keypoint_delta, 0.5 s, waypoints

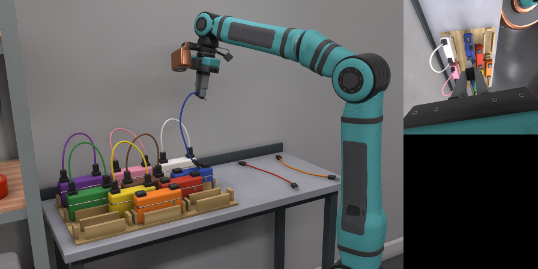R -13 283 1536, -17 98 -11, 57 1 -82, 19. Base. Camera 645, -1 27 96, 100 3 0

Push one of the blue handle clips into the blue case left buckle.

R472589473459480529411480552 B500500500
